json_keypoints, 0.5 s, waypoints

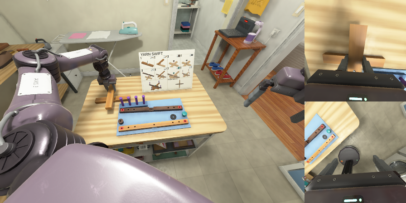R 454 -189 376, 0 0 -100, 0 -100 0, 110. L 483 575 78, 1 0 -100, 57 -82 1, 39. Base. Head 28 51. Camera 123 38 642, 56 30 -78, 47 -88 0
{"right": {"points": [453.9, -188.5, 495.6, 453.6, -123.6, 375.5, 453.6, -253.6, 375.6]}, "left": {"points": [482.1, 574.5, 197.8, 500.3, 550.1, 78.0, 466.5, 598.9, 77.7]}, "base": [0.0, 0.0, 0.000], "head": [0.492, 0.884]}

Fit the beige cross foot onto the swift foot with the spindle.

{"right": {"points": [453.7, -188.7, 495.6, 453.5, -123.6, 375.6, 453.5, -253.6, 375.6]}, "left": {"points": [482.8, 574.7, 194.3, 498.1, 554.3, 74.4, 469.8, 595.0, 74.1]}, "base": [0.0, -0.1, 0.000]}
